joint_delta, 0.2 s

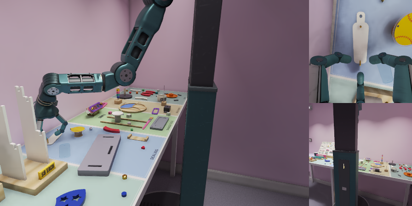R joints -35 20 72 -34 -70 -120, 485 211 28, 0 0 -100, -94 34 0, 47, tips 0 -33 138, 27 16 136, -27 16 136. Torso joints 759. Base. Camera -61 908 428, 15 -94 -30, -99 -16 3

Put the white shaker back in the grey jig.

R500507443488542531501t500500499i501501500m499501500 B500500500
